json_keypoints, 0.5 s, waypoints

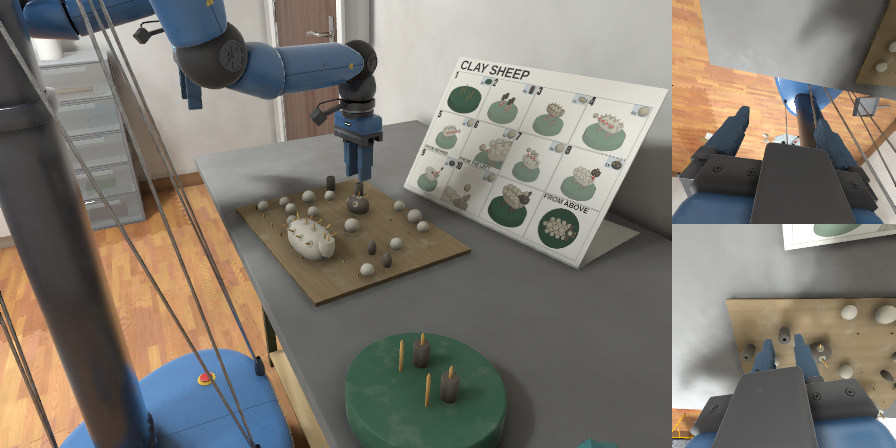R 460 -37 65, 0 0 -100, 27 -96 0, 30. L 177 216 201, -7 0 -100, 0 -100 0, 94. Base. Camera 59 -916 454, 32 82 -47, 92 -38 -4
{"right": {"points": [460.5, -38.0, 184.9, 453.7, -13.5, 65.0, 467.2, -61.3, 64.7]}, "left": {"points": [185.4, 215.5, 320.4, 177.0, 159.0, 200.5, 176.8, 272.9, 201.0]}, "base": [0.0, 0.0, 0.000]}

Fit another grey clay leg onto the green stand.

{"right": {"points": [459.3, -37.3, 152.3, 453.0, -13.8, 32.2, 466.5, -61.6, 32.4]}, "left": {"points": [185.5, 215.6, 320.4, 177.1, 159.1, 200.5, 176.9, 273.1, 200.9]}, "base": [0.0, 0.1, 0.000]}
